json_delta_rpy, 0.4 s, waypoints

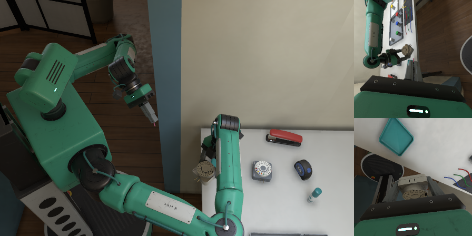R 446 -344 104, -37 -13 -92, 13 -99 9, 74. L 338 -132 267, 9 -77 -63, -42 54 -73, 1. Camera 32 -734 1214, 33 48 -82, 82 -57 -1

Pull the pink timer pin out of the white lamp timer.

{"right": {"position": {"x": 29.2, "y": -65.9, "z": -30.2}, "rotation": {"roll": 3.9, "pitch": 0.5, "yaw": 21.2}, "grip": 0.58}, "left": {"position": {"x": 5.0, "y": -29.1, "z": -15.4}, "rotation": {"roll": -7.6, "pitch": 13.3, "yaw": 14.8}, "grip": 0.00}}
